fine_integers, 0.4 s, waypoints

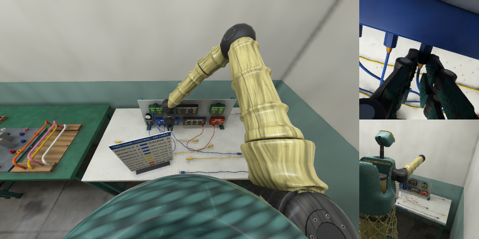R 701 -112 116, 0 0 -100, -27 -96 0, 14. Base. Head -16 49. Camera 124 -22 872, 63 -18 -75, -28 -96 0
70130,-11162,11557,-31097,4210,61,1394,0,0,0,-2834,8531

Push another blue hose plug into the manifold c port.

71343,-11497,11534,-31100,4245,-20,792,13,0,1,-2834,8531
